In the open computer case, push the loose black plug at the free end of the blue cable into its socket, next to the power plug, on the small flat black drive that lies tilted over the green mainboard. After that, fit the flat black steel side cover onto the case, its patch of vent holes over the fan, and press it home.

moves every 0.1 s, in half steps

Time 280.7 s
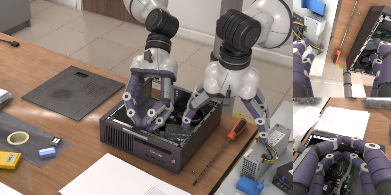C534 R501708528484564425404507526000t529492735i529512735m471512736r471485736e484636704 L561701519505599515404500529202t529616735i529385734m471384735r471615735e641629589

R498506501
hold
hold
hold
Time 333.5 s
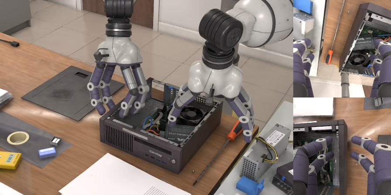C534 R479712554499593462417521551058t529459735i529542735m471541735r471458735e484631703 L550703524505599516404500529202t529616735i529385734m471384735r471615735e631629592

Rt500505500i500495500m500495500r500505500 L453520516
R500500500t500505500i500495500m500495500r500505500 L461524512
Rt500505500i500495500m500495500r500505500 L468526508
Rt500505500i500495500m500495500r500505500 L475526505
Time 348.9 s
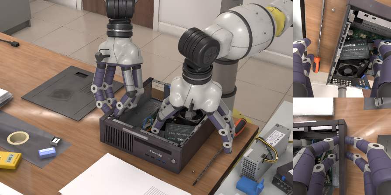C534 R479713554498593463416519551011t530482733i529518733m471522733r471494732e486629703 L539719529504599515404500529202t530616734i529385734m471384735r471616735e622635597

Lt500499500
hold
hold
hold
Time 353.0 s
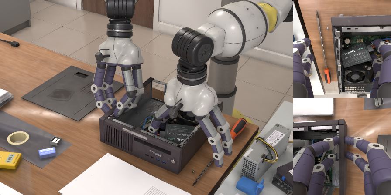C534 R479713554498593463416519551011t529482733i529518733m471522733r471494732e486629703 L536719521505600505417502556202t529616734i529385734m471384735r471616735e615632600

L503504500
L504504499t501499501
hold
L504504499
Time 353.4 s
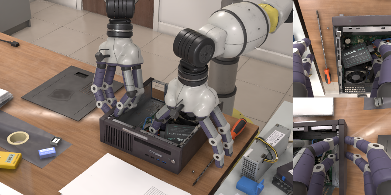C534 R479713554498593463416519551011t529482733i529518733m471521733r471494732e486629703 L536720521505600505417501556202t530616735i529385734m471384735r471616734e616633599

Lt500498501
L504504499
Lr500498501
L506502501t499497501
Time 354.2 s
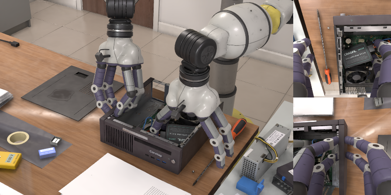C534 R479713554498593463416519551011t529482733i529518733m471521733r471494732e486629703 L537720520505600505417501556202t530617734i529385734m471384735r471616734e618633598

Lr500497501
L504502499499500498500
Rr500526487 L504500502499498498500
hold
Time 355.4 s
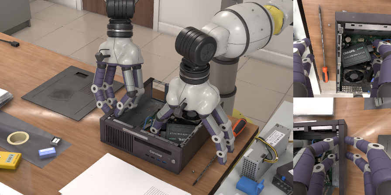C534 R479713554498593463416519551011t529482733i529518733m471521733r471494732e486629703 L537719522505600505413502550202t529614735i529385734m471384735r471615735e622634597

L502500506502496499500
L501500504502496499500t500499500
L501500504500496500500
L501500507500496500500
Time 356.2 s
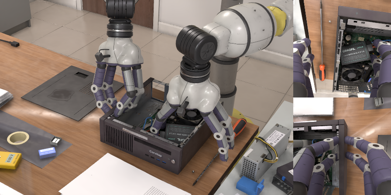C534 R479713554498593463416519551011t529482733i529518733m471521733r471494732e486629703 L538719524504600505410502544202t529615735i529385734m471384735r471616735e625635595

L499500506502496499500
L501498504
L501498504500498500500
hold
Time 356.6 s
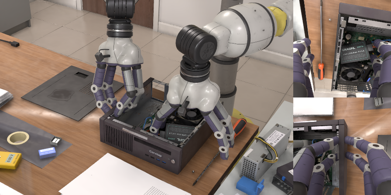C534 R479713554498593463416519551011t529482733i529518733m471521733r471494732e486629703 L538719525504600506409502542202t529615734i529385734m471384735r471616735e626635595

L500500500
hold
hold
hold
L500502503
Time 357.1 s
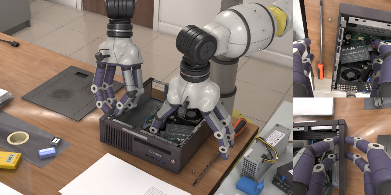C534 R479713554498593463416519551011t529482733i529518733m471521733r471494732e486629703 L538719525504600506409502541202t529615734i529385734m471384735r471616735e625635595

hold
L501502502
L501502502t500500501
hold
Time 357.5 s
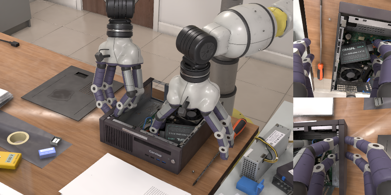C534 R479713554498593463416519551011t529482733i529518733m471521733r471494732e486629703 L538720526504600506409501541202t529615735i529385734m471384735r471616735e626636595

L500502503
L500502503
hold
Lt500501499
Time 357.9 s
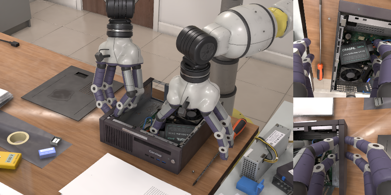C534 R479713554498593463416519551011t529482733i529518733m471521733r471494732e486629703 L538720526504600506409501541202t529615735i529385734m471384735r471616735e627636595

hold
hold
Rt500533481
L500500503
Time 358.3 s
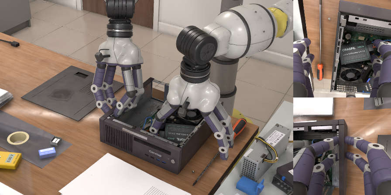C534 R479713554498593463416519551011t529482733i529518733m471521733r471494732e486629703 L538720526504600506409501541202t530616734i529385734m471384735r471616735e626636595

hold
L501498504
hold
hold
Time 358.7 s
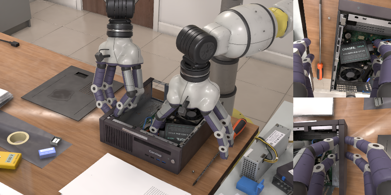C534 R479713554498593463416519551011t529482733i529519733m471521733r471494732e486629703 L538720526504600506409501541202t530616734i529385734m471384735r471616735e627636595

L500500503
hold
hold
L500496500
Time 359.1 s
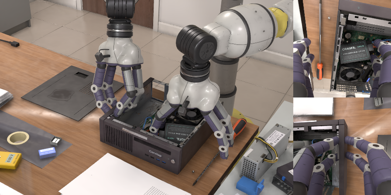C534 R479713554498593463416519551011t529482733i529519733m471521733r471494732e486629703 L538720527504600506409501541202t530616734i529385734m471384735r471615735e627636595

L497494497t499500500r500500499
L497492497
L499494496
L499492496t500499500
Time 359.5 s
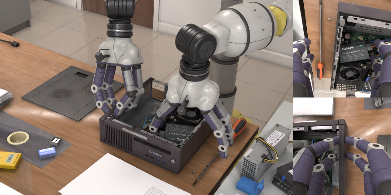C534 R479713554498593463416519551011t529482733i529518733m471521733r471494732e486629703 L537719526504600506409501541202t529616734i529385734m471384735r471615734e625635595

L499492496
L500492497t501500500
L500494497r500500501
L499494498
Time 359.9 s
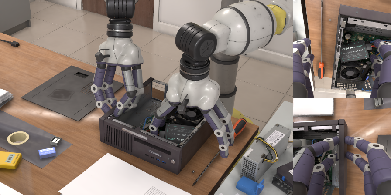C534 R479713554498593463416519551011t529482733i529519733m471521733r471494732e486629703 L537717525504600506409502541202t530615734i529385734m471384735r471616734e624634596

hold
hold
hold
Rt500517492i500479492m500481493r500513495 L506480501502498499500
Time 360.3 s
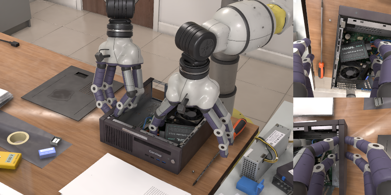C534 R479713554498593463416519551011t529482733i529518733m471521733r471494732e486629703 L537717525504600506409502541202t530615734i529385734m471384735r471615735e624634596

Rt500499500i500499500m500499500r500501500 L513462500504494499500
Rt500498500i500502500m500502500r500498500 L524452498506490501500
Rt500497500i500504500m500504500r500497500 L537460498507488499500
Rt500490500i500510500m500510500r500483500 L545468494509490498500
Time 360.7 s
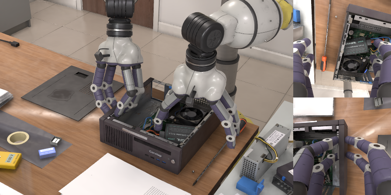C534 R479712554499593462417520551017t529479734i529522734m471525734r471491733e485630703 L542708525504599509406501535202t530615734i529385734m471384735r471615735e628630594

Rt500475500i500525500m500525500r500462500 L546470493509492498500
Rt500476501i500525501m500525501r500461501 L551472489507492499500
Ri500516500m500513500r500477501 L558476485507492499500e537500488
Ri500506500r500493501 L565484477
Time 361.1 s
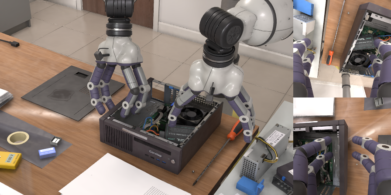C534 R479712554499592462417521551068t529453734i529547734m471549734r471452734e484630703 L553702523504599514404500529202t530615734i529385734m471384735r471615735e636629590

R500498503i500501500 L560490476
R501472507m500499500 L538496484
R502446512 L513498494
R505438506498498501500
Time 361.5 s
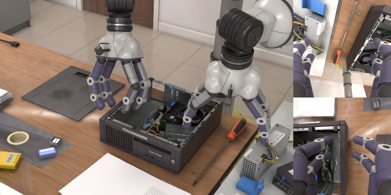C534 R479707555499592462417520551070t529452735i529548734m471548734r471452734e479628705 L562701519503599515404499529202t530615734i529385734m471384735r471615735e643629589

R513446497494496505500t500506500i500495500m500495500r500506500 L498500501
R519456489491494508500t500512500i500489500m500489500r500512500e476478512
R523464484488494510500t500512500i500489500m500489500r500512500e479478509
R522472476485494513500t500512500i500489500m500489500r500512500 L500500500
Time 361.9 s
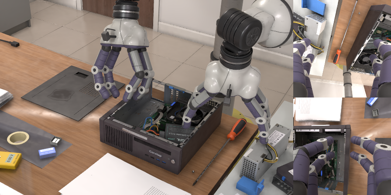C534 R482696553494589455414518547050t529463735i529539734m471539734r471462734e474622707 L562700519504599515404500529202t530615734i529385734m471384735r471615735e642628589

R524482472482492515500t500512500i500489500m500489500r500512500
R526492465479490518500t500512500i500489500m500489500r500512500
R527498464474488519500t500505500i500489500m500489500r500505500
R527502464474488519500t500503500i500495500m500496500r500505500
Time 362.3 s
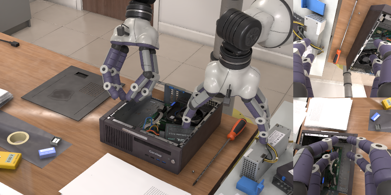C534 R487693546487582444409513540025t529476735i529527734m471527734r471475734e472623709 L562701519504599515404500529202t530615734i529385734m471384735r471615735e642629589

R526504463475488521500i500496500m500496500
R527506464477488519500t500506498i500494498m500494498r500508498e500510500 L500500500
R527512467477490516500t500501500i500499500m500498500r500501500e500512503
R525514471477490516500
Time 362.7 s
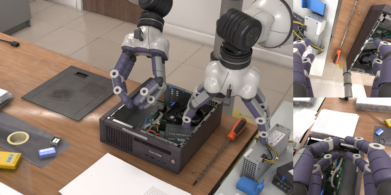C534 R492694537481568429405505531014t529480734i529520733m471521733r471480734e473625708 L562701519504599515404500529202t530615734i529385734m471384735r471615735e642629589

R524516472480492514500i500502501
R526526478486494509500
R525534487494496505500t500499500
R516524494
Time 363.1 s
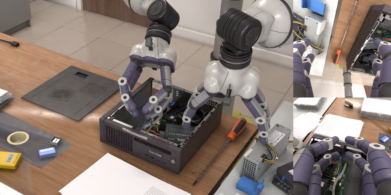C534 R498699531480558421403500525018t529479734i529522734m471521734r471478734e476631707 L562701519504599515404500529202t530615734i529385734m471384735r471615735e642629589

hold
hold
hold
hold
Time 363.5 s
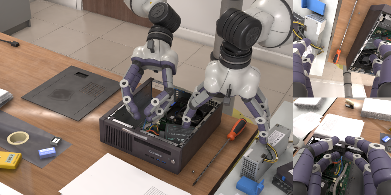C534 R499700531480558421403500525018t529478734i529522734m471521734r471478734e476632707 L562701519504599515404500529202t530615734i529385734m471384735r471615735e642629589

hold
R499514498e504502499
R497526497e507510499
R499530496e509516498
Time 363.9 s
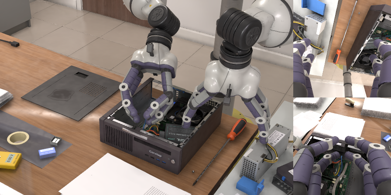C534 R499703531480558421403500525018t529478734i529522734m471521734r471478734e477633707 L562700519504599515404500529202t530615734i529385734m471384735r471615735e642628589

R500526497e507516499
R502520499498500501500e506514498
R502516499e506510498
R502512499
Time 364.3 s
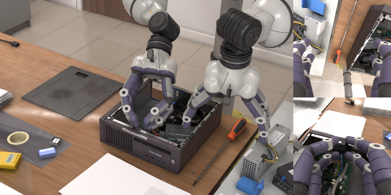C534 R499708530479557421403500525018t529478734i529522734m471521734r471478734e479636706 L562700519504599515404500529202t530615734i529385734m471384735r471615735e642629589

hold
R500500500
Rt500505500i500496500m500496500r500505500
hold
Rt500505500i500495500m500496500r500505500
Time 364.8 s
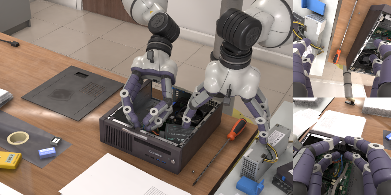C534 R499708530479557421403500525012t529482734i529519734m471519734r471482734e479636706 L562701519504599515404500529202t530615734i529385734m471384735r471615735e642629589

Rt500505500i500495500m500496500r500505500
Rt500505500i500495500m500496500r500505500
Rt500505500i500495500m500496500r500505500
Rt500505500i500495500m500496500r500505500
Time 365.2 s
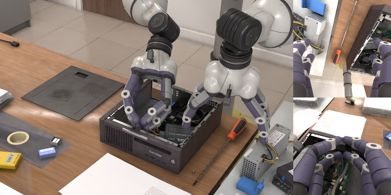C534 R499708530479557421403500525000t529488734i529513734m471515734r471486735e479636706 L562701519504599515404500529202t530615734i529385734m471384735r471615735e642629589

Rt500505500i500495500m500495500r500506500
Rt500505500i500494500m500494500r500507499
Rt500505499i500493499m500493499r500508498
Rt500503499i500495498m500495498r500506498
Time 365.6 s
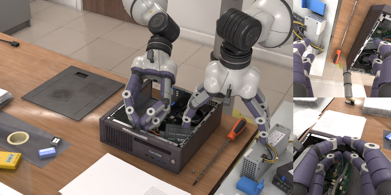C534 R499708530479557421403500525000t529490736i529512736m471514736r471487737e479636706 L562701519504599515404500529202t530615734i529385734m471384735r471615735e642629589

Rt500508497i500490496m500489496r500513495
Rt500512495i500484493m500483493r500518492
Rt500514494i500480491m500479491r500522490
Rt500514494
Rr500522490
Ri500480491m500479491
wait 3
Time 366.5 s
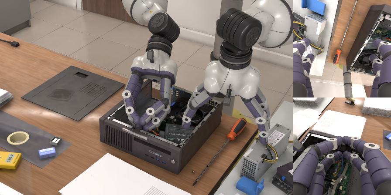C534 R499708530479557421403500525000t529492735i529512736m471514736r471488736e479636706 L562701519504599515404500529202t530615734i529385734m471384735r471615735e642629589

hold
hold
hold
hold
hold
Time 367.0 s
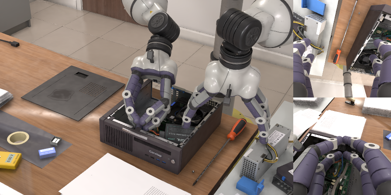C534 R499708530479557421403500525000t529492735i529512736m471514736r471488736e479636706 L562701519504599515404500529202t530615734i529385734m471384735r471615735e642629589

hold
hold
hold
hold
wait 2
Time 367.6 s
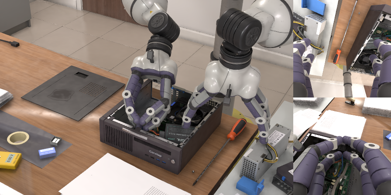C534 R499708530479557421403500525000t529492735i529512736m471514736r471488736e479636706 L562701519504599515404500529202t530615734i529385734m471384735r471615735e642629589

R500498497
hold
R501496494
R499496493
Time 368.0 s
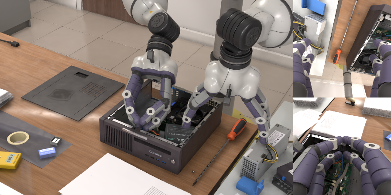C534 R499707529480557421403500525000t529492735i529512736m471514736r471488736e480636706 L562701519504599515404500529202t530615734i529385734m471384735r471615735e642629589

R499498493
R498500494
R497500497
hold
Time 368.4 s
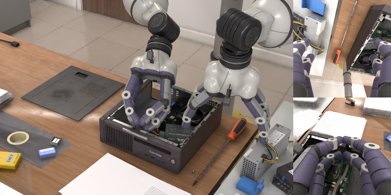C534 R498707528479558421403500525000t529492735i529512736m471514736r471488736e481636705 L562701519504599515404500529202t530615734i529385734m471384735r471615735e642629589

hold
hold
hold
hold
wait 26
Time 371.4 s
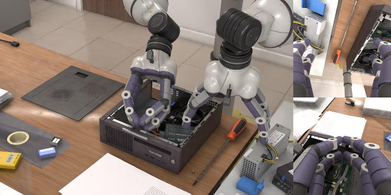C534 R498707528479557421403500525000t529492735i529512736m471514736r471488736e481636705 L562701519504599515404500529202t530615734i529385734m471384735r471615735e642629589

R500502497
R499504496
R497506497
R497506500
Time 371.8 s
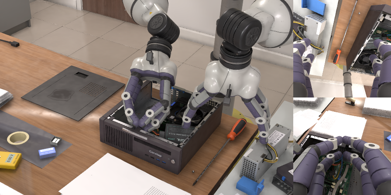C534 R498708528479558421403500525000t529492735i529512736m471514736r471488736e482636705 L562701519504599515404500529202t530615734i529385734m471384735r471615735e642629589

R498506501
R498504501
R498506501
R501506502
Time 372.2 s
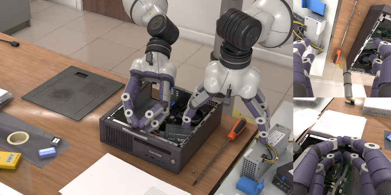C534 R498709528479558421403500525000t529492735i529512736m471514736r471488736e482637705 L562701519504599515404500529202t530615734i529385734m471384735r471615735e642629589

hold
hold
hold
hold
hold
